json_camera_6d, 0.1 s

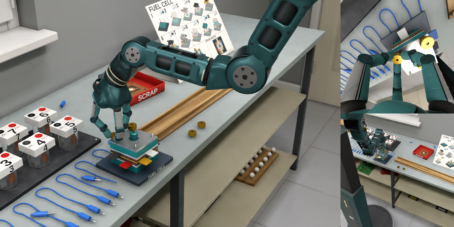R -144 53 1255, 1 88 47, 99 6 -13, 17, tips 0 -16 150, 15 8 151, -15 9 151. Base. Camera 744, 0 -88 -48
{"arm": {"position": [-0.144, 0.053, 1.255], "rotation": [0.143, -0.471, 0.871, 0.990, 0.061, -0.130], "gripper": 0.017, "thumb": [0.000, -0.016, 0.150], "index": [0.015, 0.008, 0.151], "middle": [-0.015, 0.009, 0.151]}, "base": [0.000, 0.000, 0.000]}

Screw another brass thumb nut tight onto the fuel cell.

{"arm": {"position": [-0.144, 0.052, 1.255], "rotation": [0.143, -0.471, 0.871, 0.990, 0.062, -0.130], "gripper": 0.018, "thumb": [0.000, -0.017, 0.150], "index": [0.016, 0.008, 0.151], "middle": [-0.016, 0.009, 0.151]}, "base": [0.000, 0.000, 0.000]}
